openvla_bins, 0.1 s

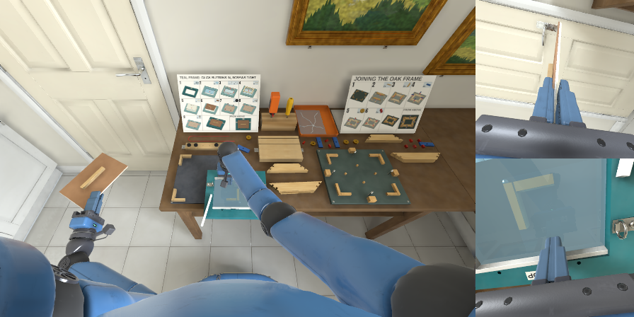R -36 103 937, 0 57 82, -100 0 0, 0. L -502 134 733, -9 -81 58, 1 58 82, 10. Base. Head 0 55. Camera 856, 0 -57 -82

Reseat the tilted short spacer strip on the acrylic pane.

128 129 125 128 128 128 0 128 128 128 128 128 128 0 128 128 128 128 128
